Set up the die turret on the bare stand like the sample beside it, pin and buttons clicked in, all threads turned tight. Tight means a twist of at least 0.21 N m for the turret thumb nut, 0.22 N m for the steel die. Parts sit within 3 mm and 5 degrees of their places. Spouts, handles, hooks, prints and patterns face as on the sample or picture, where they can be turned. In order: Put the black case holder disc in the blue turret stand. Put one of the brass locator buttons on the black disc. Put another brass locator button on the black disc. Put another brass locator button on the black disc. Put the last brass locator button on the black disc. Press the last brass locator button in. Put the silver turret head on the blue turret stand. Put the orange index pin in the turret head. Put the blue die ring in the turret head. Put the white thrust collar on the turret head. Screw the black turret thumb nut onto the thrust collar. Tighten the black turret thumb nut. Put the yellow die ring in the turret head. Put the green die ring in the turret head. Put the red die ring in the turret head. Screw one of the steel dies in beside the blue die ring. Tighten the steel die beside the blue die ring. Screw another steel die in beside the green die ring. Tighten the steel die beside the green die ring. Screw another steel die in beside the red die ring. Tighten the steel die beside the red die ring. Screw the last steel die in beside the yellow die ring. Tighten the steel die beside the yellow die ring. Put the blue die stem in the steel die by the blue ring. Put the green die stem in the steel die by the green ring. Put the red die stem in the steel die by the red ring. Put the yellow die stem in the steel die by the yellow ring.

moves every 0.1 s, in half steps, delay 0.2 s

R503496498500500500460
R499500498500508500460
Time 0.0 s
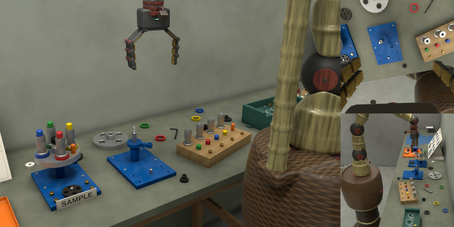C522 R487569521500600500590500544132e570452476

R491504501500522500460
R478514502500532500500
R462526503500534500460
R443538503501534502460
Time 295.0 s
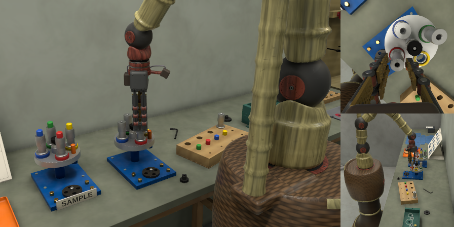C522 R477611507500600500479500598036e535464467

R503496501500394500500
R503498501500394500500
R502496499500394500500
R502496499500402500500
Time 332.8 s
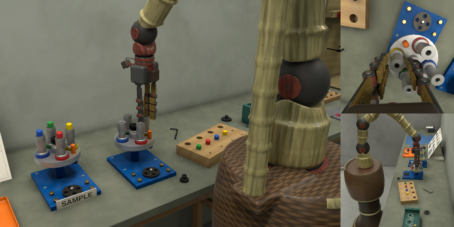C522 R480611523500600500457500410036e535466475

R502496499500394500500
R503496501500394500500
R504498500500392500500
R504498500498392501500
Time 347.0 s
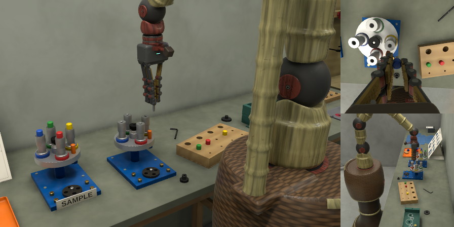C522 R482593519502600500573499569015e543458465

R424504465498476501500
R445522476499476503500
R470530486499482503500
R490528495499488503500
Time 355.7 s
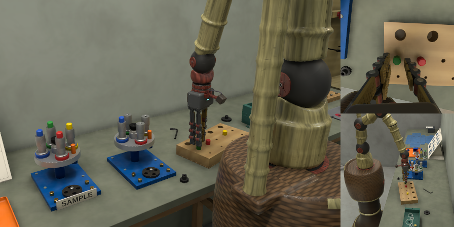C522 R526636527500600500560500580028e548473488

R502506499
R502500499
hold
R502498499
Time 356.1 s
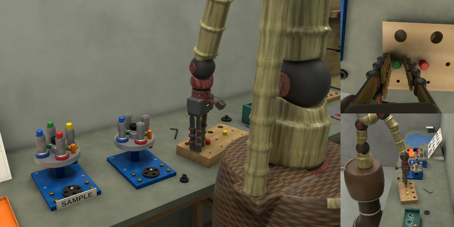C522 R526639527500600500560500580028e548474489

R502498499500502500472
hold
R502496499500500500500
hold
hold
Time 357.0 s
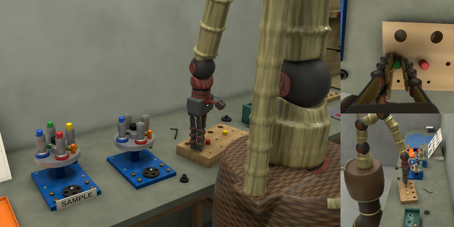C522 R526639527500600500561500579016e548474489

hold
R502496499
R502486499
R502474499
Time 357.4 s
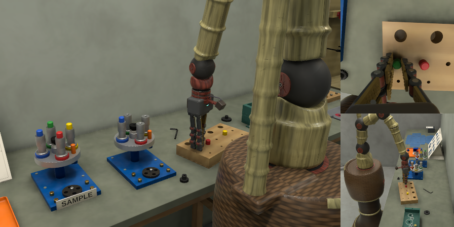C522 R526639527500600500561500579016e548474489

R502458499
R502444499
R494430499
R484420501
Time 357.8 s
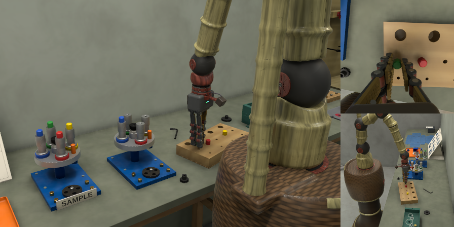C522 R526634527500600500561500579016e549471486

R464414499
R447414498
R431420499
R422428500
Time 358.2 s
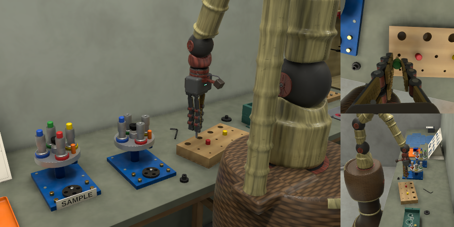C522 R521616526500600501561499579016e553461473

R413438500498502501500
R408444501
R406448500
R405454499
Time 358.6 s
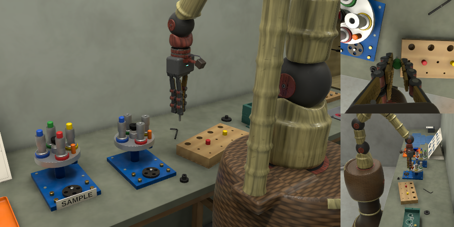C522 R504602526501600500562499579016e550459469

R403458500
R404464497
R405474499
R412488499501502502500
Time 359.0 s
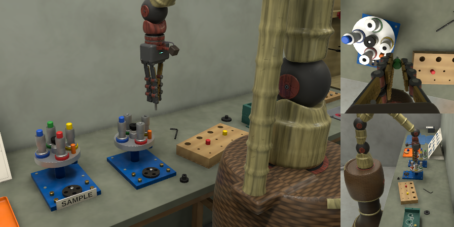C522 R483593526501600500562500579016e542460470

R433508499
R458526501
R481530500499500503500
R497524499
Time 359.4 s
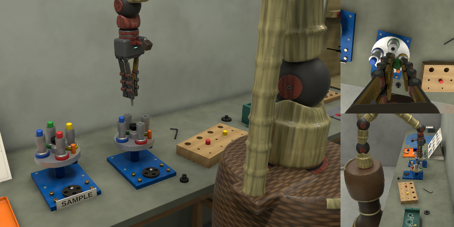C522 R465593526501600500562499578016e532464473

R504512500
hold
hold
R502502499
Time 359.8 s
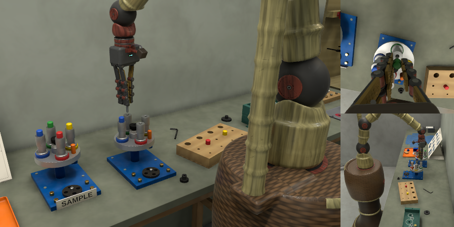C522 R464598526500600500562500578016e531465474

R503506501
R503508501
R503508501
R503508501
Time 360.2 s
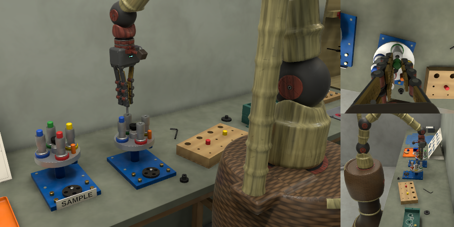C522 R464599526500600500562500578016e530466475

R504510500
R503522498
R503532498
R502526499
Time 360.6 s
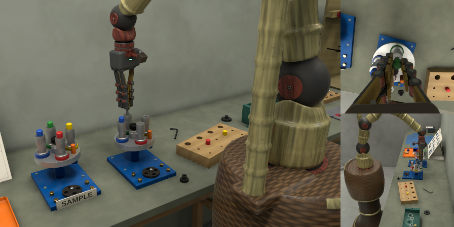C522 R464602526500600500562500578016e529468476

R503510501
R503500501
hold
hold
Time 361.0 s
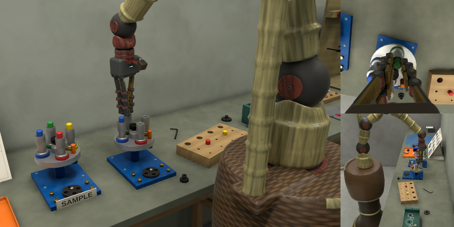C522 R464607526501600500562500578016e527469477

R502498499500500500513
hold
hold
hold
hold
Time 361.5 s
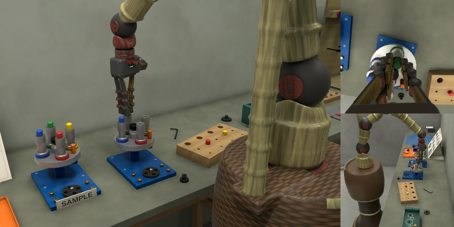C522 R464607526500600500562500578016e527469477

R504496500
hold
hold
R503490498
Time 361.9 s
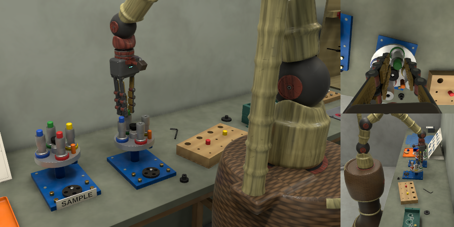C522 R464607526500600500562500578029e527469477

R502478499
R507462500
R517450501
R540454503
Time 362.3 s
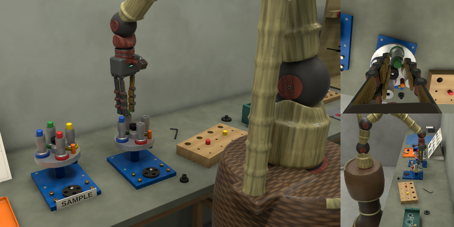C522 R464605526500600500562500578029e528469476

R566470511
R590492512
R604510515
R611524515
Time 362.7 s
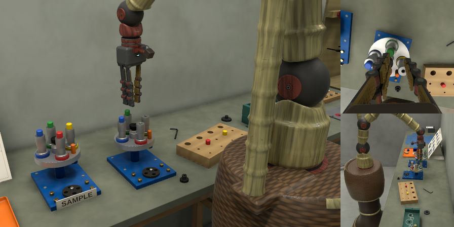C522 R474597528500600500562500578029e538462473

R610532513
R607536513
R607540513
R608542515
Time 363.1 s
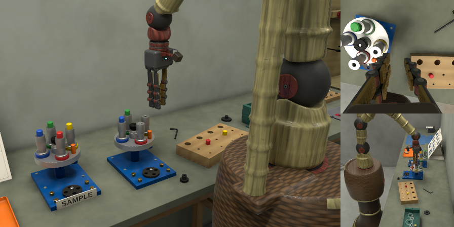C522 R496603531500600499562501578029e547461474

R606546514
R601552514
R597558512
R586564512
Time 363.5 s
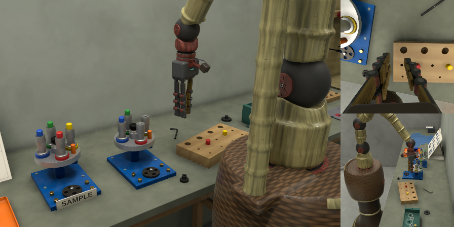C522 R515611534499600499562501578029e552462477

R567568510
R544562506
R520546502
R506526498
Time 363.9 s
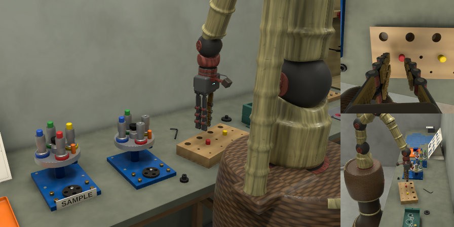C522 R533625536499600499562501578029e556467485

hold
hold
hold
hold
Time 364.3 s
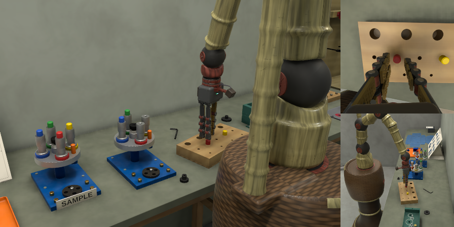C522 R536632537500600500562500578029e555471490

R502504499
R502512499
R502522499
R503526501
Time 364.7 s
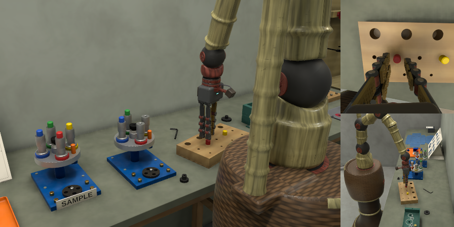C522 R536633536500600500562500578029e554472491

R502524499
R502516499
hold
R502500499
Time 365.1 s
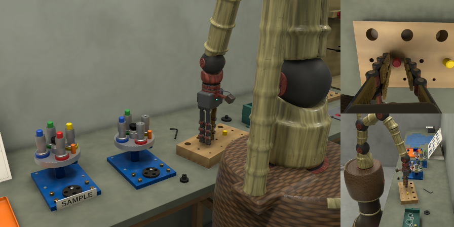C522 R536638537500600500562500578029e553475495

hold
hold
R501496497500500500471
hold
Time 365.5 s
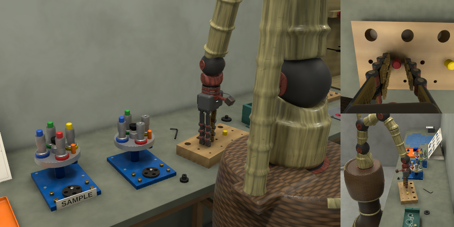C522 R536639537500600500562500578029e553476495

hold
R502498499
hold
hold
hold
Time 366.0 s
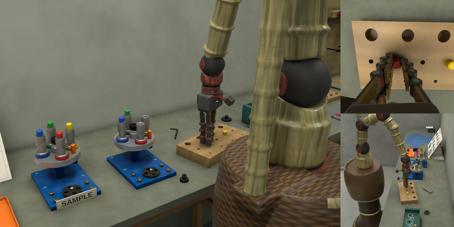C522 R536639537500600500562500578017e553475495

hold
hold
hold
R502490499
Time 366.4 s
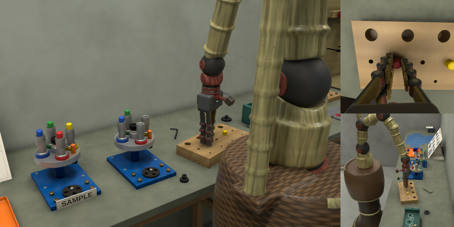C522 R536639537500600500562500578016e553475495

R502478499
R502462499
R501448497
R491432494
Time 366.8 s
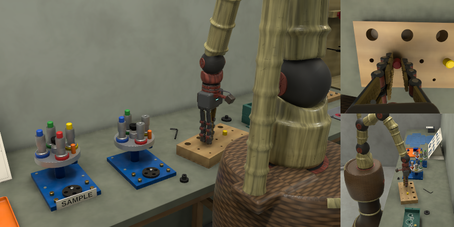C522 R536635537500600500562500578015e554473492

R474422485500498500500
R452418476
R434422466497498499500
R421430460497498499500
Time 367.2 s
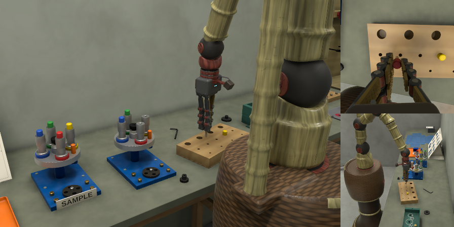C522 R532622535500600501562499579015e556466484

R413438455498498501500
R410442455
R407446454499498503500
R407450454
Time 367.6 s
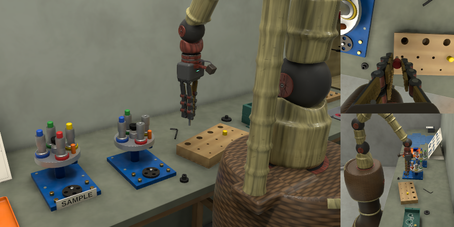C522 R513607525501600501561499579015e553459469

R406454453497498502500
R405458451497498502500
R404464452498498501500
R414474457498498501500
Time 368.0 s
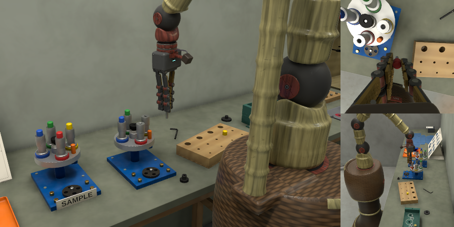C522 R493597515501600500560499580015e549457463

R431490465499496503500
R456506478
R481518488
R495516496
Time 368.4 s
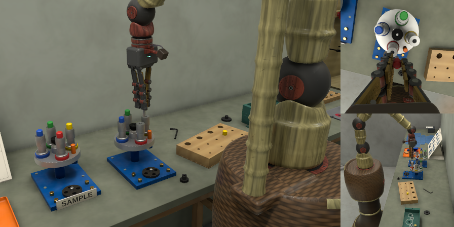C522 R478595508501600500558499581015e543458462

R502508499498500501500
hold
hold
hold
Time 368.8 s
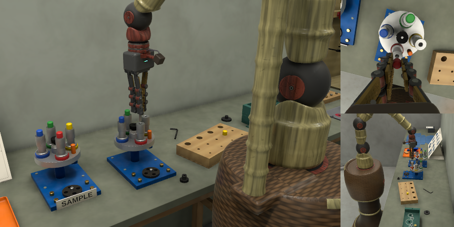C522 R477598507500600500558500581015e541459463

hold
hold
R504496500
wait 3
R503502501
R503508501
R503512501
R502510499
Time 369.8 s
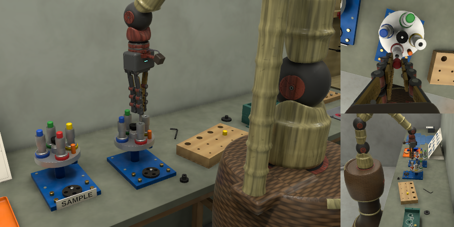C522 R477598507500600499558500581015e541459463

R503508498
R504510500
R504522500
R503532498
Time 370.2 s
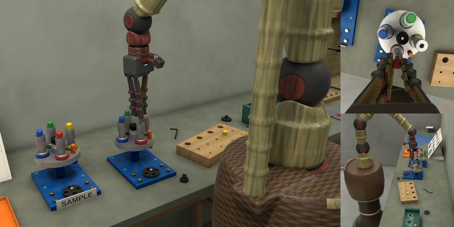C522 R477601507500600500558500581015e539460464

R502526499
R503510501
R504500500
hold
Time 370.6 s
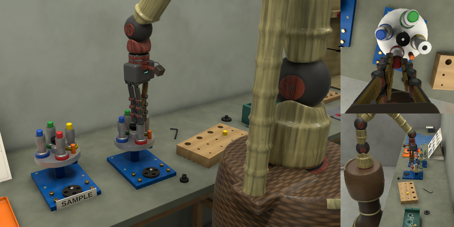C522 R477607507500600500558500581016e537462466

hold
R503500498500500500511
hold
hold
hold
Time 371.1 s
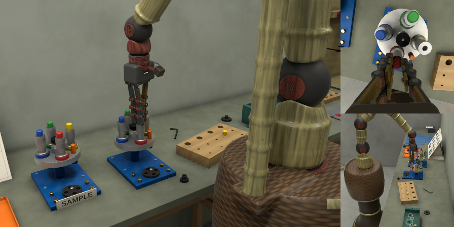C522 R477607507500600500558500581015e537462466

R503496501
hold
R503490501
R503480498
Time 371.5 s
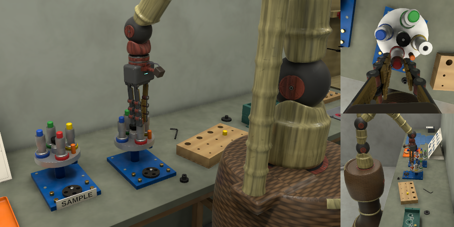C522 R477607507500600500558500581027e537462466

R506466501
R513452506500502500500
R530450517
R550462530500502500500
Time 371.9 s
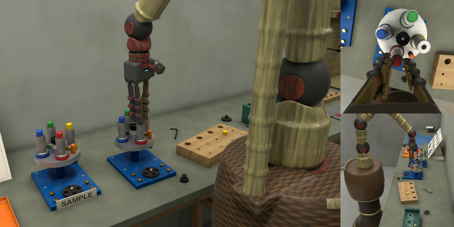C522 R477604507500600500558500581027e539461465

R573482544500504500500
R585500553500504500500
R592512556
R594520556501502497500
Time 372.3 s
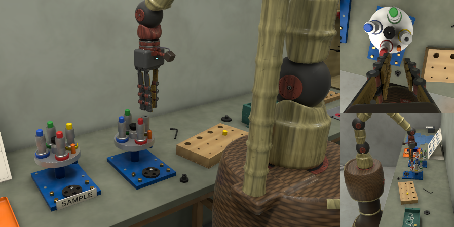C522 R489596515500600499560501580027e548457464

R593524557
R590528557502502499500
R592530556502504499500
R593530555
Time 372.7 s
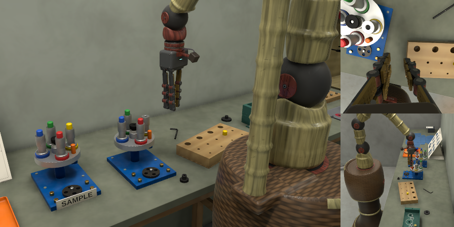C522 R505600526500600499561501579027e552458468

R592532556
R591532554502502499500
R589536555
R588538553503502498500
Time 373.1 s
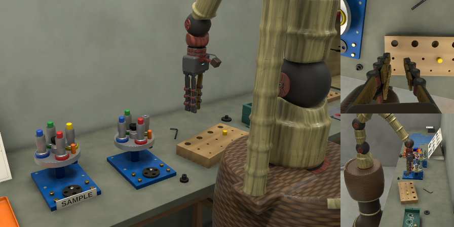C522 R526608539499600499563501578027e558461478

R587546552502502496500
R583552549501504497500
R571558545
R554562533502504499500
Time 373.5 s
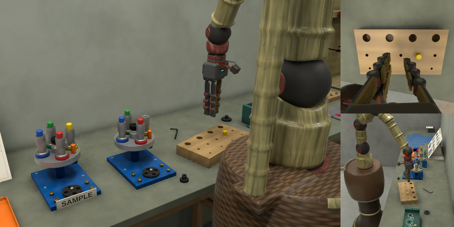C522 R542616549499600499564501577027e561465487

R535556518
R516542507
R503524501
hold
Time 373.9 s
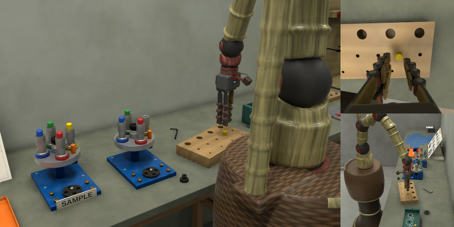C522 R554629557499600498566502575027e565473499

hold
hold
hold
hold
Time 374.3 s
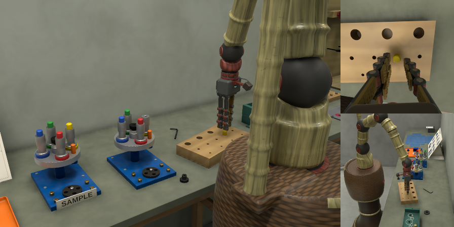C522 R554632557500600499566501575027e565475501

hold
R498496497
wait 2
R499498498
hold
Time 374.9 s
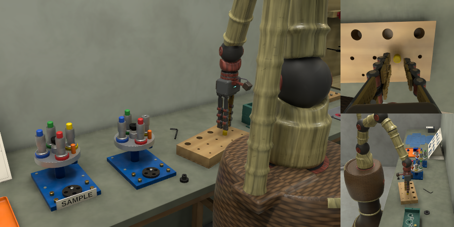C522 R554632557500600499566500575027e565475501

hold
R502504499
R502512499
R501520497
R499524498
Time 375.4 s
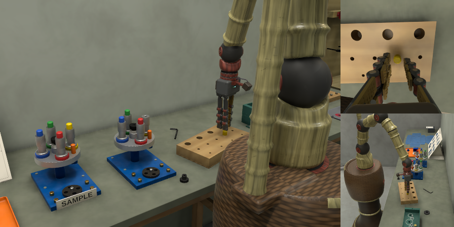C522 R554633557500600499566501575027e564476502

R501524497
R501518497
hold
hold
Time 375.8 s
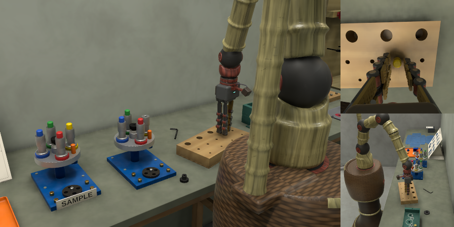C522 R554638557500600499566501575027e564479505

hold
hold
R499498498500500500473
hold
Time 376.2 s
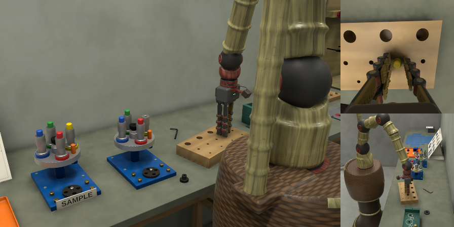C522 R554639557500600499566501575027e564479505

hold
hold
hold
hold
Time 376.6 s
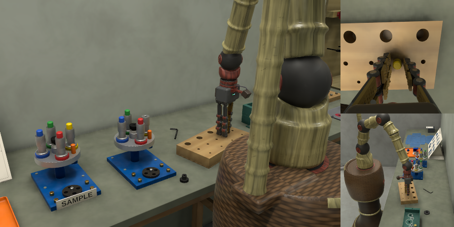C522 R554639557500600499566501575023e564480505

hold
hold
hold
hold
